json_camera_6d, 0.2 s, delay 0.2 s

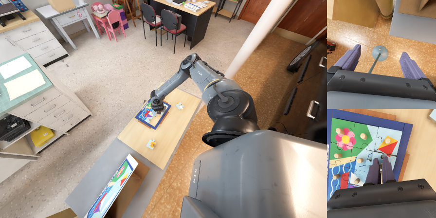R -24 9 969, 6 13 99, 99 15 -8, 10. L -204 721 393, -26 51 82, 52 -65 56, 94. Base. Head -73 61. Camera 902, 0 -48 -88
{"right": {"position": [-0.024, 0.009, 0.969], "rotation": [0.157, -0.980, 0.122, 0.986, 0.148, -0.078], "gripper": 0.010}, "left": {"position": [-0.204, 0.721, 0.393], "rotation": [-0.815, -0.572, 0.094, 0.517, -0.646, 0.561], "gripper": 0.094}, "base": [0.000, 0.000, 0.000], "head": [-1.275, 1.072]}

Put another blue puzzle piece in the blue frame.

{"right": {"position": [-0.023, 0.013, 0.976], "rotation": [0.156, -0.980, 0.123, 0.986, 0.147, -0.078], "gripper": 0.000}, "left": {"position": [-0.204, 0.721, 0.393], "rotation": [-0.815, -0.572, 0.094, 0.518, -0.646, 0.561], "gripper": 0.094}, "base": [0.000, 0.000, 0.000], "head": [-1.274, 1.072]}
